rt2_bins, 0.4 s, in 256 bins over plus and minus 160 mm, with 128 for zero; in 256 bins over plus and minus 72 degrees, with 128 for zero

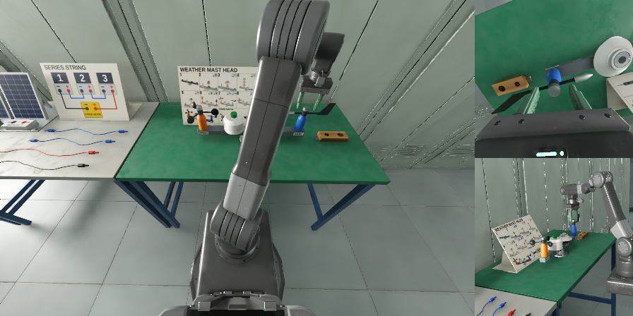R 535 -309 197, 0 0 -100, 22 97 0, 60. Base. Head 0 50. Camera -91 -1 588, 64 0 -77, 0 -100 0

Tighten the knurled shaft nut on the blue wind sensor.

0 114 135 155 128 128 146 116 128 128 128 128 128
